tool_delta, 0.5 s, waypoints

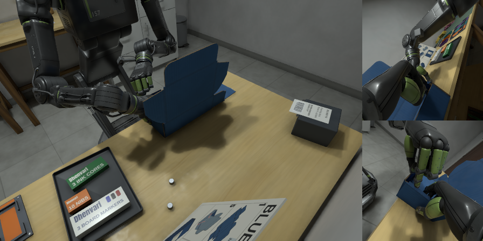R -126 512 543, 10 99 10, 71 -14 69, 10, tips 15 32 125, 22 57 122, 4 56 118, -14 55 115, -29 53 110. L -158 461 586, 18 80 -57, 16 54 82, 0, tips 22 -44 81, 17 -48 125, 6 -44 74, -10 -41 66, -23 -39 60. Base. Camera 1327, -3 70 72, 100 5 0

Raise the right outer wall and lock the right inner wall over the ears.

R499499506499500500490t500512497i499493497m501494497r501496498l502498499 L505515519495501500500t500500500i505521490m500500500r500501501l500500501 B500500500
